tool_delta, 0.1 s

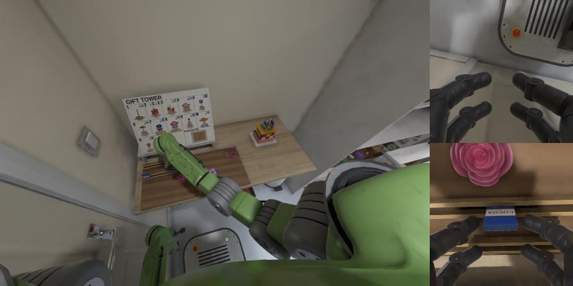R -207 714 383, -4 99 16, -97 0 -24, 44, tips 18 -30 147, 18 30 147, -18 30 147, -18 -30 147. L -224 932 39, 0 100 0, 43 0 -90, 21, tips 18 18 146, 18 -18 147, -18 -18 147, -18 18 147. Base. Head -14 53. Camera 1622, 0 80 60, 100 0 0

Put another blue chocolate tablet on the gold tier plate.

R500500500500500500490t500505500i500495500m500495500r500505500 L500500500500500500501t500500500i500500500m500500500r500500500 B500500500
